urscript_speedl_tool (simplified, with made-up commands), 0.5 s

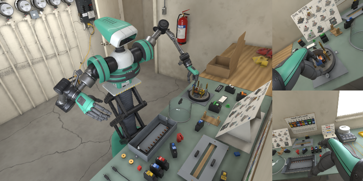R -206 540 658, 62 71 34, 47 1 -88, 96, tips 15 -12 123, 21 106 124, 4 106 125, -13 107 122, -28 104 102. L 394 796 1214, -10 99 -13, -76 1 65, 15, tips 16 -26 124, 15 -69 126, 7 -44 74, -10 -40 66, -21 -39 60. Base. Camera 912, -5 57 82, 100 9 0

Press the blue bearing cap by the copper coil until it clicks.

right: speedl(in_tool([0.000, 0.000, 0.000, 0.00, 0.00, 0.00]), a=5)
right: rq_move(0)
right: set_thumb([0.000, 0.000, 0.000])
right: set_index([0.000, 0.000, 0.000])
right: set_middle([0.000, 0.000, 0.000])
right: set_ring([0.000, 0.000, 0.000])
right: set_little([0.000, 0.000, 0.000])
left: speedl(in_tool([0.003, -0.032, -0.018, 0.00, 0.00, 0.00]), a=5)
left: rq_move(214)
left: set_thumb([0.000, 0.000, 0.000])
left: set_index([0.000, 0.009, -0.002])
left: set_middle([0.000, 0.000, 0.000])
left: set_ring([0.000, 0.000, 0.000])
left: set_little([0.000, 0.000, 0.000])
set_base([0.000, 0.000, 0.000])
